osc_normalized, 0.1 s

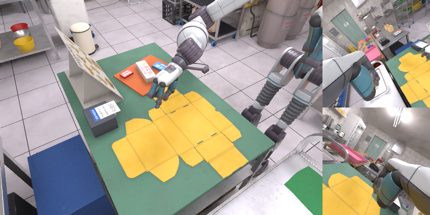R 791 -105 150, 49 13 -86, 83 22 51, 0, tips 30 53 101, 26 59 153, 8 54 93. L 637 255 487, 0 0 -100, -100 0 0, 0, tips 30 -53 100, 26 -59 153, 9 -54 93. Base. Camera 1068 398 731, -35 -60 -72, -86 52 -1

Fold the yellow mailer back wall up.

[0.001, 0.001, -0.012, 0.000, 0.000, 0.000, 1.00, 0.000, 0.000, 0.000, 0.000, 0.000, 0.000, 0.000, 0.000, 0.000, 0.000, -0.014, -0.051, -0.007, -0.012, -0.056, 1.00, 0.000, 0.000, 0.000, 0.000, 0.000, 0.000, 0.000, 0.000, 0.000, 0.000, 0.000, 0.000]
